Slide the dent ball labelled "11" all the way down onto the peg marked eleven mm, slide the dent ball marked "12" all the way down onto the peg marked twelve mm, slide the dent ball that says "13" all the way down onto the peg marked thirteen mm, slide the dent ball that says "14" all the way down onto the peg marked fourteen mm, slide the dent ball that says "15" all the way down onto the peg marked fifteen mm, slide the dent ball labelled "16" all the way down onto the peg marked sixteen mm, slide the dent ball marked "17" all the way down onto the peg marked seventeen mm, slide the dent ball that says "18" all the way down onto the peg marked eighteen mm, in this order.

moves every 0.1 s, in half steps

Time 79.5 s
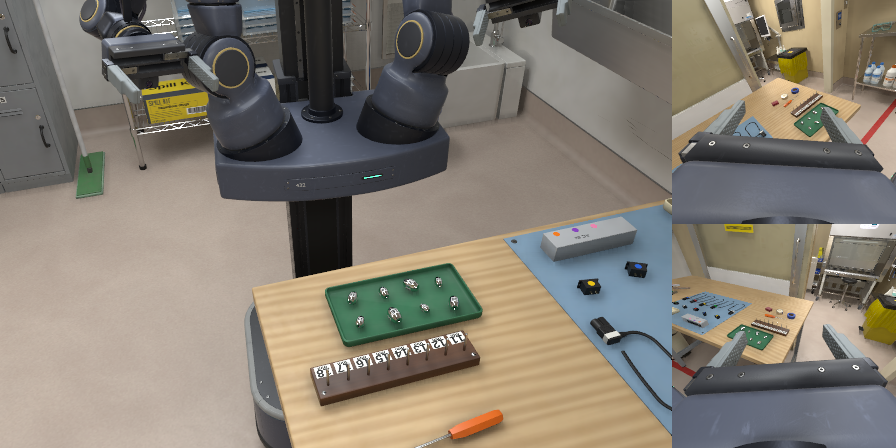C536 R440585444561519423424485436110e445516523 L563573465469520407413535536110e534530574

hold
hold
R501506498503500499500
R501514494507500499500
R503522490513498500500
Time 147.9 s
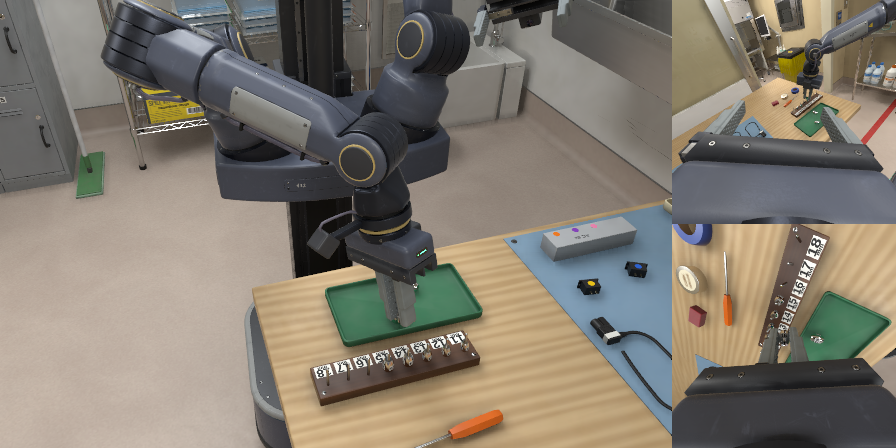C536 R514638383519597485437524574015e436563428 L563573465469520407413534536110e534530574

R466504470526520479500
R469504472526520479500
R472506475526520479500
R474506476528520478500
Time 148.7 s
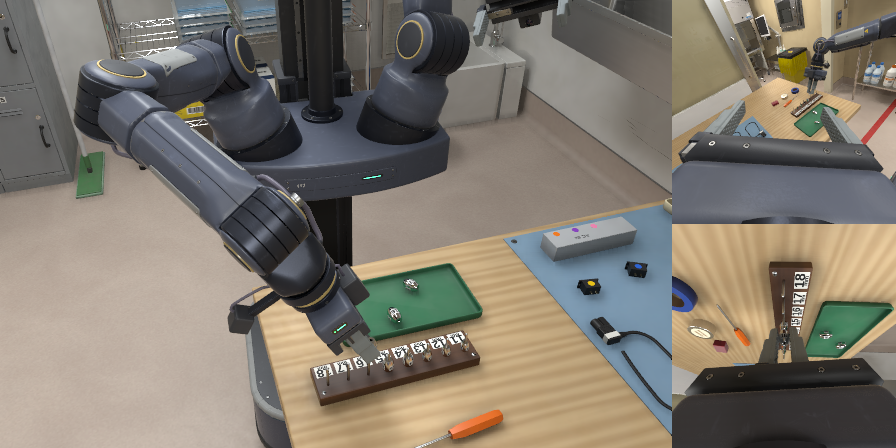C536 R504641373547588512466506594015e425580424 L563573465469520407413534536110e534530574

R496500498515512487500
R497502501508506493500
R499500502504502497500
hold
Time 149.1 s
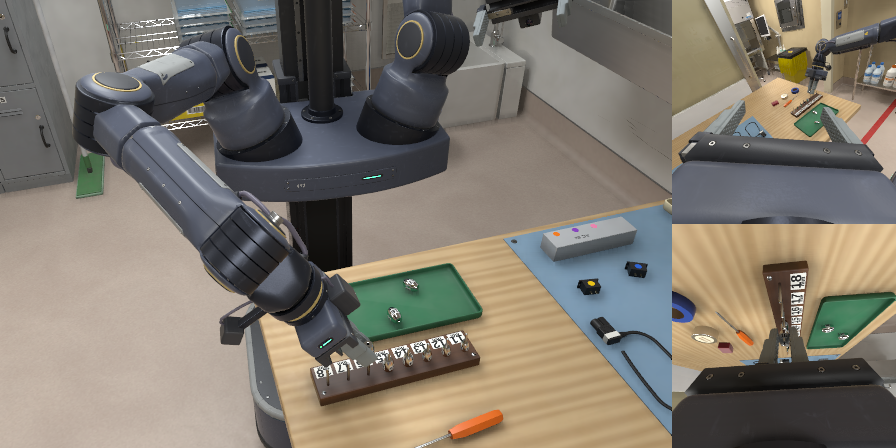C536 R504641372553583515472501596015e423583424 L563573465469520407413534536110e534530574

hold
R501498503
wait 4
R501498503
hold
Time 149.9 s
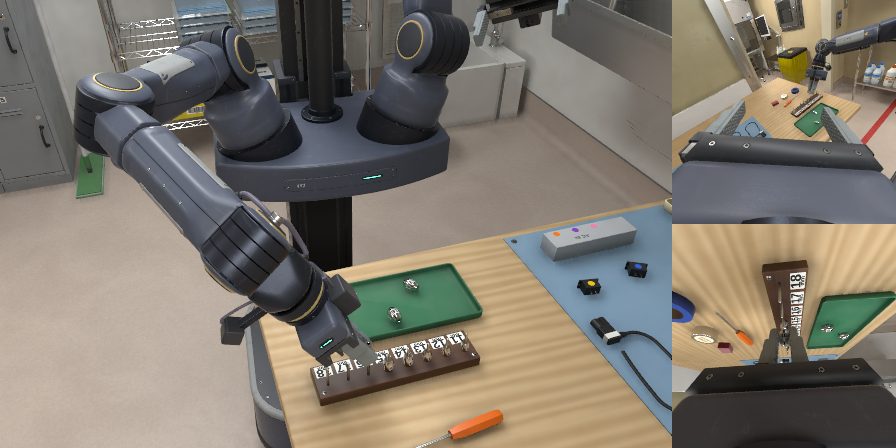C536 R504641373553583515472500596015e423583424 L563573465469520407413534536110e534530574

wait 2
R499500502
R499504502
R499508502
R499508502
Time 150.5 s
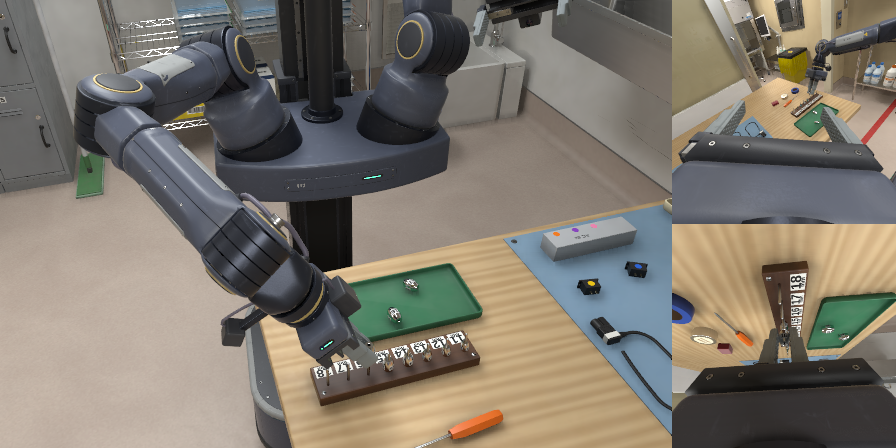C536 R504642373553583515472500596015e423584424 L563573465469520407413534536110e534530574

R499508502
R499508502
hold
R499500502
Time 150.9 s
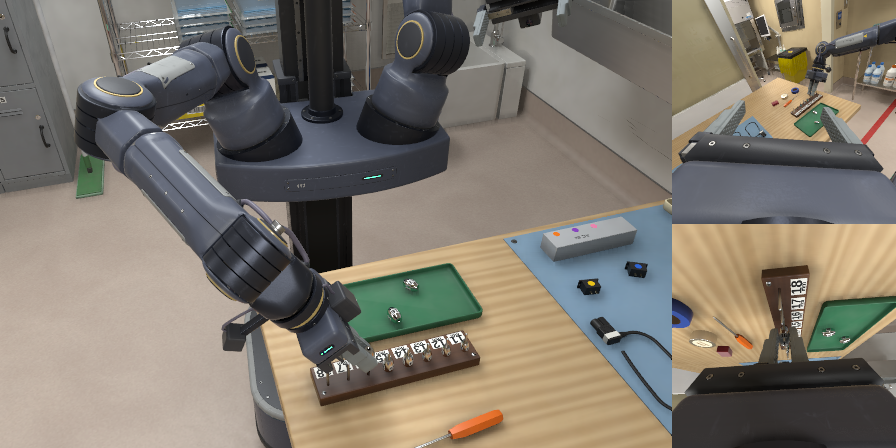C536 R504644373553583515472500596015e423585424 L563573465469520407413534536110e534530574

hold
hold
R499508502498500504500
R499516502498500508500
R499524502497500516500
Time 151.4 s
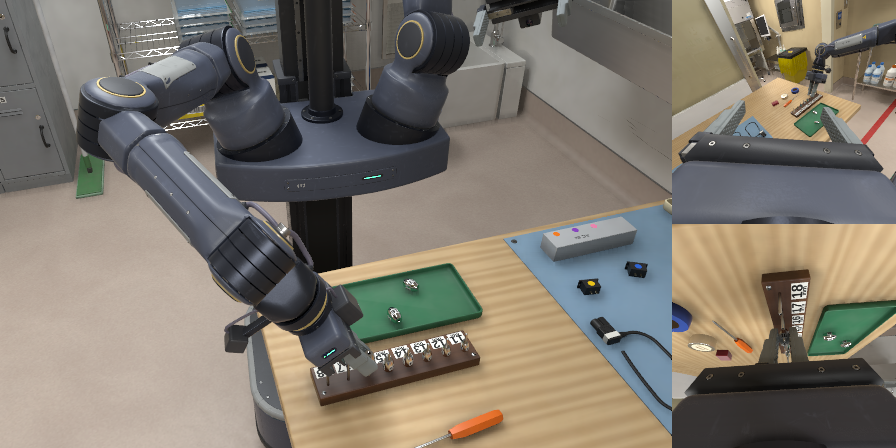C536 R504646373550585515472500596015e424585423 L563573465469520407413534536110e534530574

R497526501493500523500
R497522501492500521500
R499514502496500513500
R499508502
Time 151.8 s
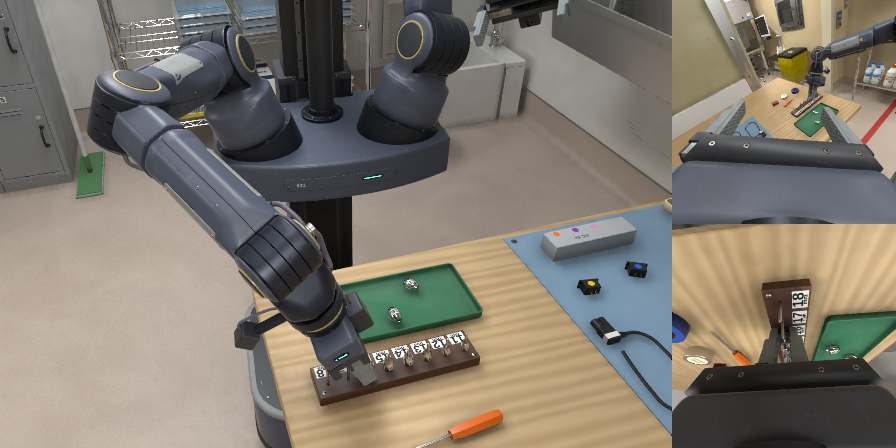C536 R504651372539592511472500596015e429582423 L563573465469520407413534536110e534530574

R499502502499500502500
hold
hold
R499500502500500500514
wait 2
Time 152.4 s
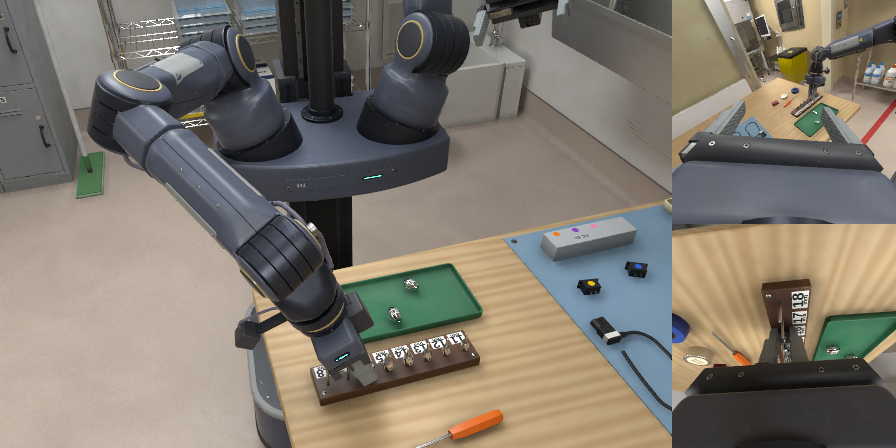C536 R504651372539591511472500596015e429582423 L563573465469520407413534536110e534530574

hold
hold
hold
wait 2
R499492502495494502500
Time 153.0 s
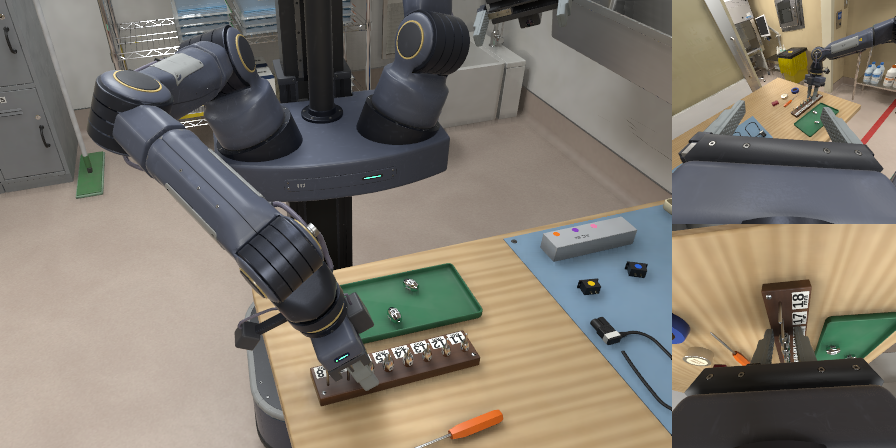C536 R504651372539592511472500596029e429582423 L563573465469520407413534536110e534530574

R499482502489488504500
R500472500480482504500
R500466500476476504500
R500464500473472505500
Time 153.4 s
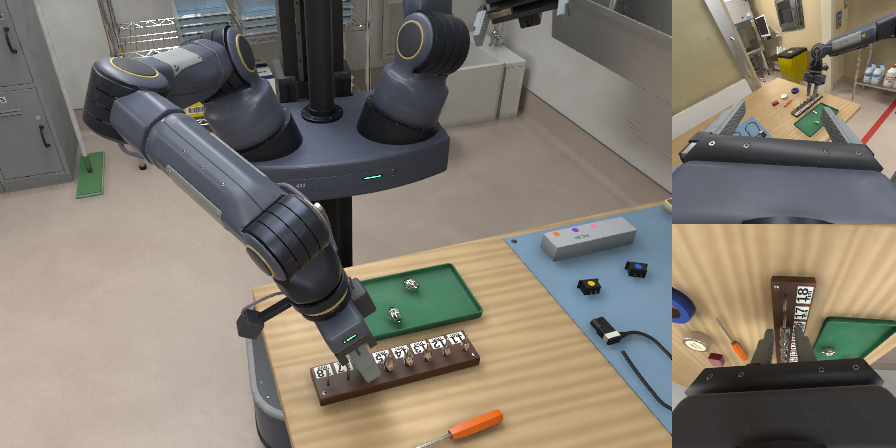C536 R504646372535594505460511591029e428578424 L563573465469520407413534536110e534530574

R501468503473470505500
R504474506473470505500e487478509
R503478508473470505500
R505482513471470504500
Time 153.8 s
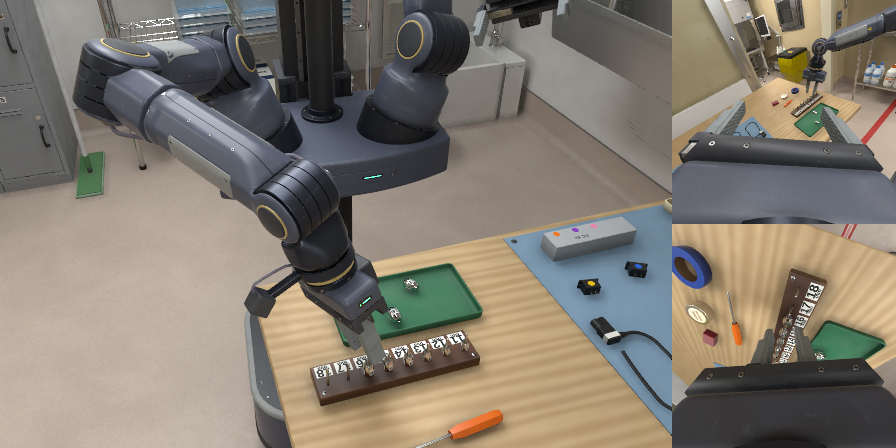C536 R504641373532595494441525577029e426572426 L563573465469520407413534536110e534530574

R506486519471470504500
R510490525472470507500
R511494528472472507500
R514498531473472505500
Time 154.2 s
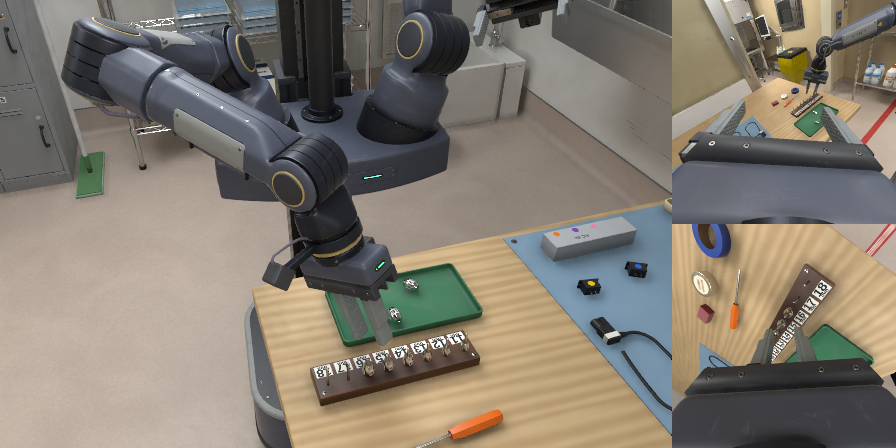C536 R506639377530593481425536556029e424567429 L563573465469520407413534536110e534530574

R513498533473470505500
R514498536473470505500
R516496539473470505500
R517498542473470505500
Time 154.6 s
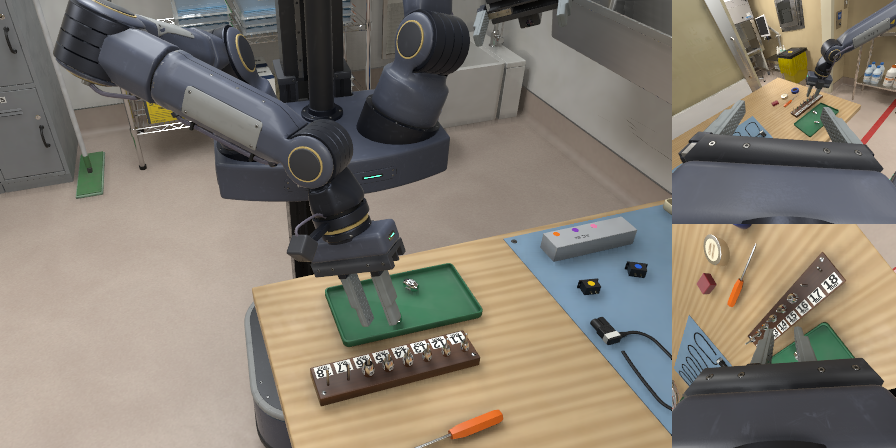C536 R509639384532590470415541532029e422561431 L563573465469520407413534536110e534530574

R517496542471470504500
R518498545471470504500
R518498545473472505500e506480510
R518500545473472505500
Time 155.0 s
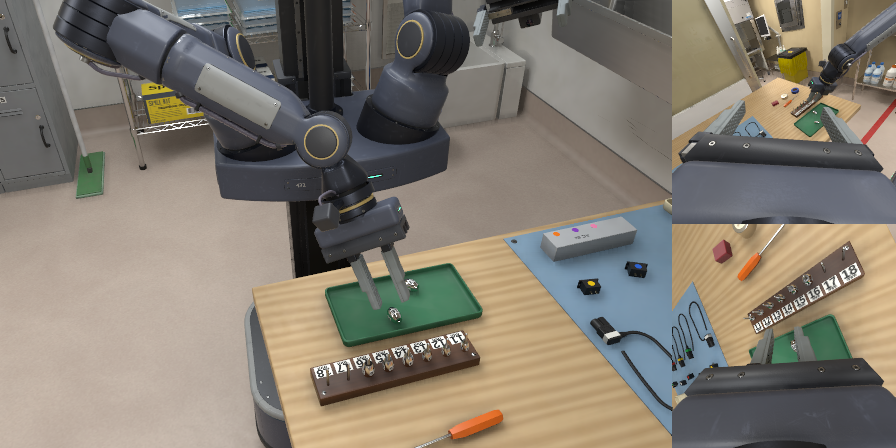C536 R513638393536584460409542504029e423556434 L563573465469520407413534536110e534530574

R518502545473470505500
R516506544472470507500
R517508542472470507500
R516510539473472505500
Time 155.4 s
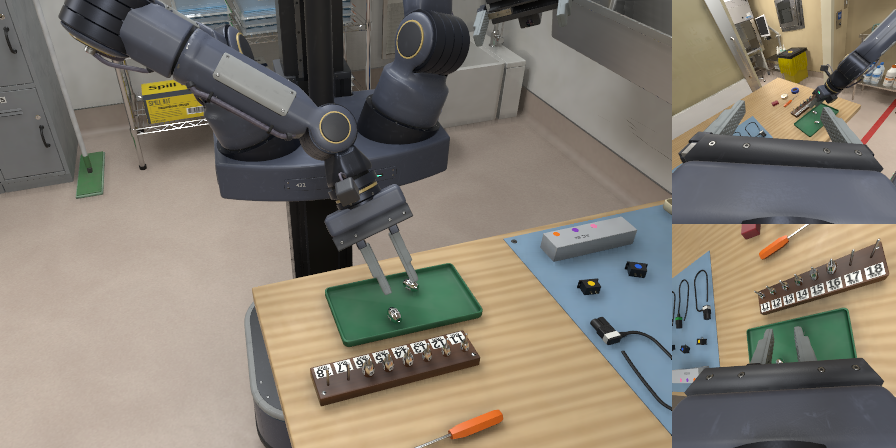C536 R517640401542577452409536477029e426554435 L563573465469520407413534536110e534530574

R515512538473472505500
R515514538473470505500
R515514534473470505500
R514514531471470504500
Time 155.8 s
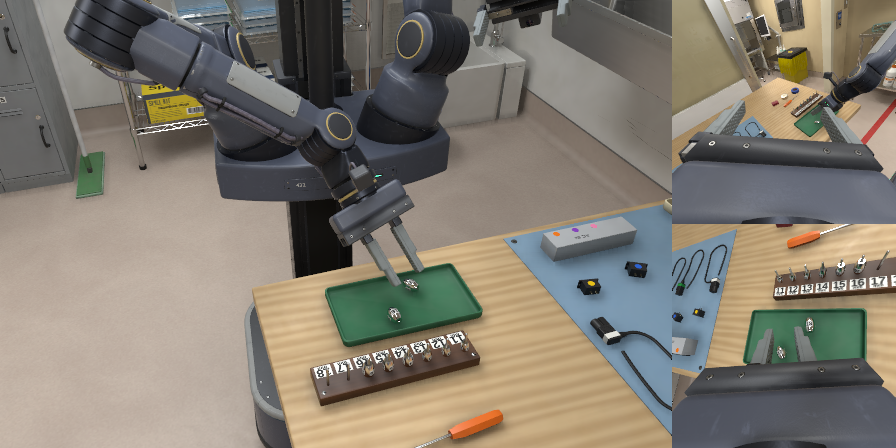C536 R521643409550569448416526453029e427558432 L563573465469520407413534536110e534530574

R511514528471470504500
R508514524473470505500
R506514519473472505500
R504512515473474505500
